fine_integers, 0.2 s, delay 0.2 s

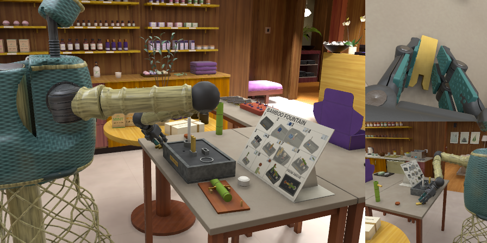R 545 72 32, 57 43 -70, 60 -80 0, 29. Base. Camera -35 -1578 606, 38 89 -26, 92 -39 0
54525,7151,3241,-25534,-8546,-10684,2869,0,0,0

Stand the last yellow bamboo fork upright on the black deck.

55189,6284,9073,-26150,-8362,-10001,989,0,1,0
